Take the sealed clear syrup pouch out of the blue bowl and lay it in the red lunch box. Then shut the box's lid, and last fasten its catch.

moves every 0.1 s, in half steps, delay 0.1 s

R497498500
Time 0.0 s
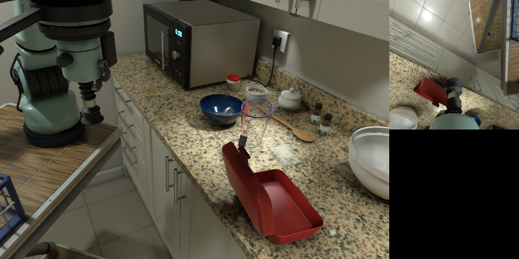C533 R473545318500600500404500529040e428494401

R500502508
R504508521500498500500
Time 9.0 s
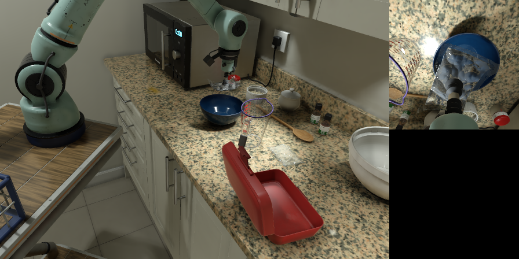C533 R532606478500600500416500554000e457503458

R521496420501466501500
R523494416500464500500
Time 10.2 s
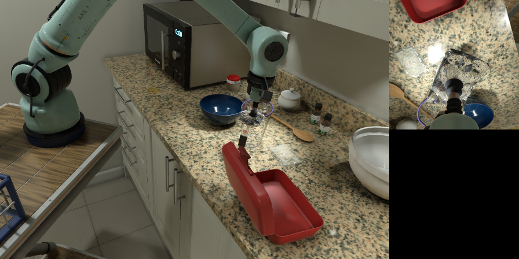C533 R547605424497600500403497477000e465508427

R524496417500466500500
R523496416501464501500
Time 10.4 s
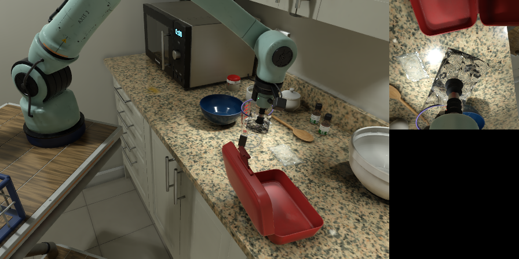C533 R549605415497600500407497464000e467511422

R521496417501464501500
R521498417500464500500
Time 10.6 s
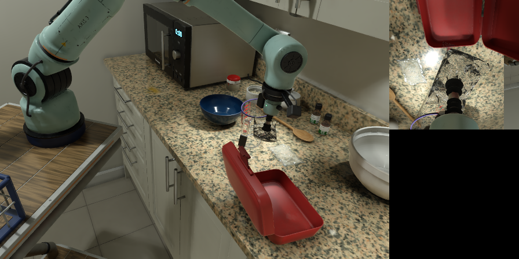C533 R552605406496600500413496452000e469514417

R522498419500464500500
R524506417500466500500
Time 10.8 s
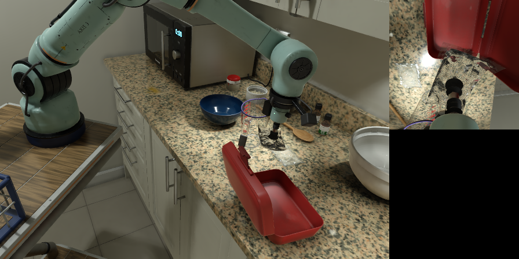C533 R554605397496600499420496440000e470517412

R524516420500466500500
R518536434500470500500
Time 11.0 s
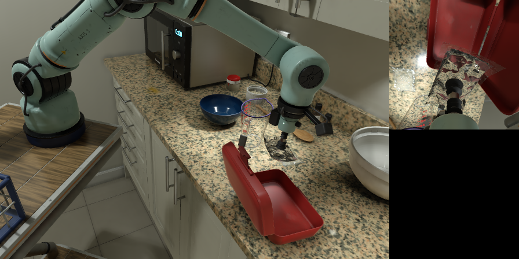C533 R557606388495600499429496430000e472521407

R512550448500478500500
R507546472500488500500
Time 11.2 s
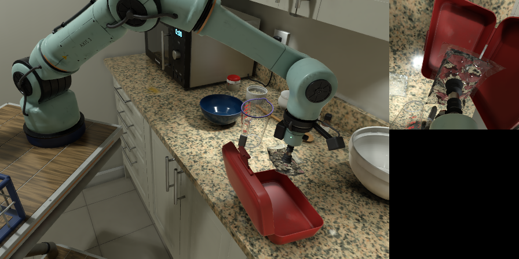C533 R559611381495600499437496423000e474526402

R502534487
R499516499
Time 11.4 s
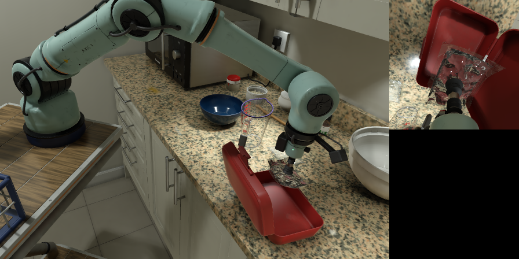C533 R560616378495600498439496421000e476530400

hold
hold
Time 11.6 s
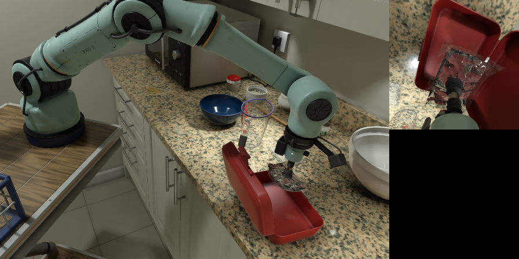C533 R560617378495600498439496421000e477532400

hold
R497498500
hold
R499504499
R499514499
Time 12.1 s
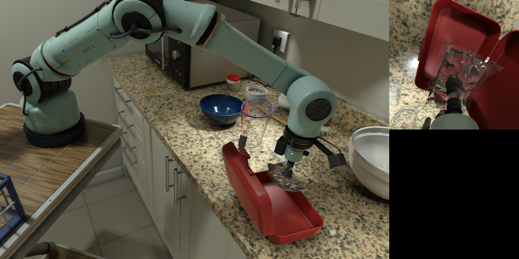C533 R560617378495600498439496421000e477531400

R499532501500498500500
R500550503
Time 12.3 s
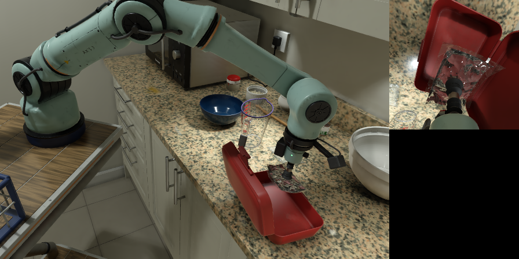C533 R560619378495600498439496421000e477532400

R503566503
R501576501
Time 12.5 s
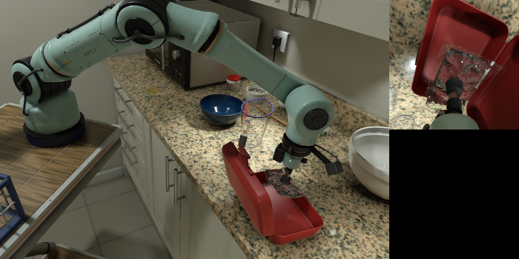C533 R560624379495600498440496420000e479535399

R499572501e517540489
R499558501
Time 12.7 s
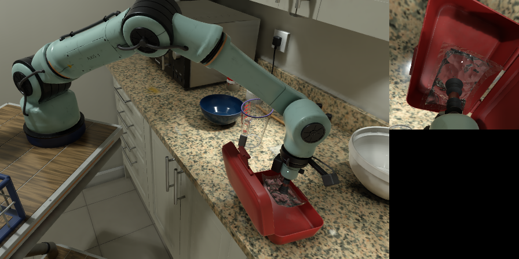C533 R561633379495600498440495420000e481539399

R499542499501498499530
R499530499
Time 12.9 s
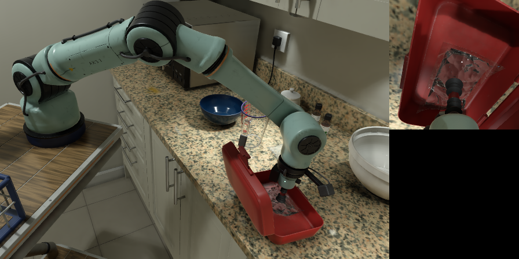C533 R561640379495600498440496420000e483543398

R497516500500500500500
hold
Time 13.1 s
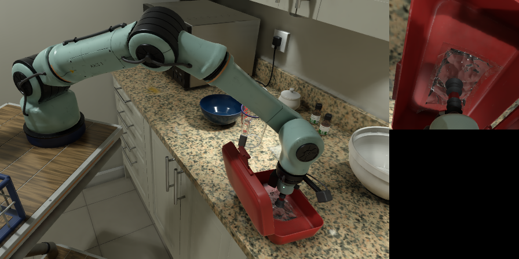C533 R561644379495600499440496420000e484545397

hold
hold
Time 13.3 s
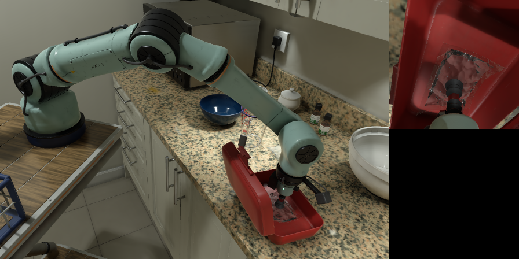C533 R561645379495600499440496420040e484546397

R497492500
R499480499
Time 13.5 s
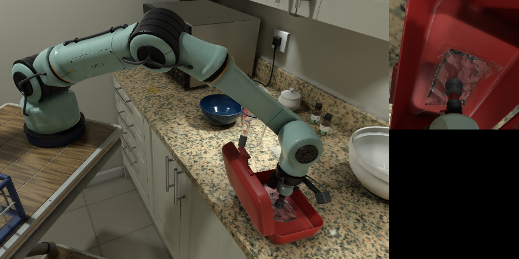C533 R561645379495600499440496420040e484545397

R499462499
R497440497500502500500
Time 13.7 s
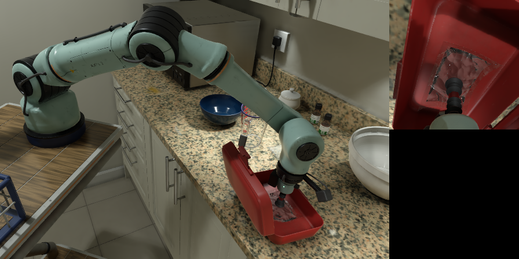C533 R561642379495600499440496420040e483545397

R495422491500510497500
R492412483502522493500
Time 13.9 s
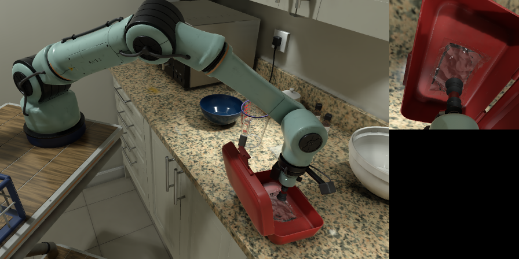C533 R561635379495600499439496421040e482541398

R491412476503528492500
R488424473503532492500
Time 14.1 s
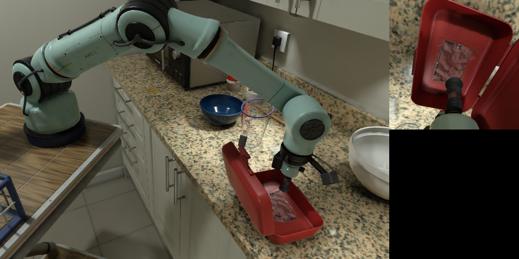C533 R560625377498600499431499427040e479536398

R490438474504532493500
R489448477503528494500
